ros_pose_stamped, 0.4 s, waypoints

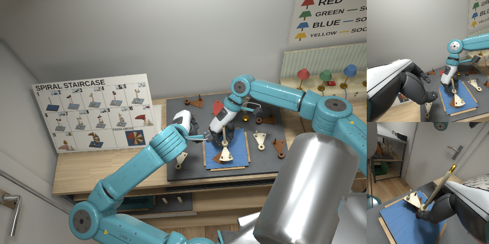R 485 71 877, -29 -1 -96, -15 99 4, 6, tips 17 31 124, 17 61 126, 7 45 63. L 442 158 1080, 0 -34 -94, -100 1 0, 17, tips 15 -25 124, 15 -69 126, 7 -44 74. Base. Camera -28 191 1953, 51 0 -86, -24 -96 -14
right_pose: {position: {x: 0.4854, y: 0.0711, z: 0.8769}, orientation: {x: 0.078, y: -0.986, z: -0.008, w: 0.148}}
right_gripper: {position: 0.0064}
right_thumb: {thumb_x: 0.0167, thumb_y: 0.0314, thumb_z: 0.1242}
right_index: {index_x: 0.0171, index_y: 0.0610, index_z: 0.1256}
right_middle: {middle_x: 0.0065, middle_y: 0.0446, middle_z: 0.0630}
left_pose: {position: {x: 0.4417, y: 0.1579, z: 1.0798}, orientation: {x: 0.694, y: -0.699, z: 0.122, w: 0.122}}
left_gripper: {position: 0.0167}
left_thumb: {thumb_x: 0.0153, thumb_y: -0.0248, thumb_z: 0.1241}
left_index: {index_x: 0.0152, index_y: -0.0693, index_z: 0.1256}
left_middle: {middle_x: 0.0067, middle_y: -0.0436, middle_z: 0.0741}
base: {forward: 0.0000, left: 0.0000, turn_left: 0.000}

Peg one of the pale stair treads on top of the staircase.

right_pose: {position: {x: 0.4858, y: 0.0714, z: 0.8674}, orientation: {x: 0.105, y: -0.984, z: -0.003, w: 0.147}}
right_gripper: {position: 0.0000}
right_thumb: {thumb_x: 0.0185, thumb_y: 0.0473, thumb_z: 0.1192}
right_index: {index_x: 0.0178, index_y: 0.0464, index_z: 0.1206}
right_middle: {middle_x: 0.0065, middle_y: 0.0446, middle_z: 0.0629}
left_pose: {position: {x: 0.4420, y: 0.1583, z: 1.0796}, orientation: {x: 0.694, y: -0.699, z: 0.123, w: 0.122}}
left_gripper: {position: 0.0164}
left_thumb: {thumb_x: 0.0156, thumb_y: -0.0247, thumb_z: 0.1241}
left_index: {index_x: 0.0152, index_y: -0.0693, index_z: 0.1255}
left_middle: {middle_x: 0.0066, middle_y: -0.0437, middle_z: 0.0735}
base: {forward: -0.0003, left: -0.0001, turn_left: 0.000}
